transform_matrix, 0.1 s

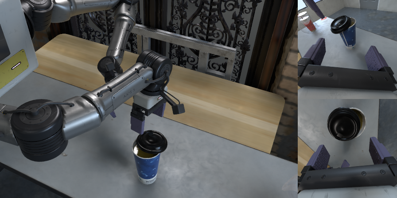R 518 105 238, -3 -17 -99, -13 -98 17, 94. L 395 182 179, 73 -66 -15, -66 -64 -39, 94. Base. Camera 824 -482 919, -34 66 -67, 89 45 -1
right matrix: 0.991 -0.129 -0.027 0.518 -0.132 -0.977 -0.169 0.105 -0.004 0.171 -0.985 0.238; gripper: 0.094
left matrix: -0.156 -0.660 0.735 0.395 -0.386 -0.644 -0.661 0.182 0.909 -0.387 -0.155 0.179; gripper: 0.094
base: 0.000 0.000 0.000

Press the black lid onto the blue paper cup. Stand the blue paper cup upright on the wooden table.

right matrix: 0.990 -0.134 -0.033 0.519 -0.137 -0.975 -0.177 0.107 -0.008 0.180 -0.984 0.233
left matrix: -0.097 -0.581 0.808 0.397 -0.293 -0.760 -0.581 0.163 0.951 -0.293 -0.096 0.169
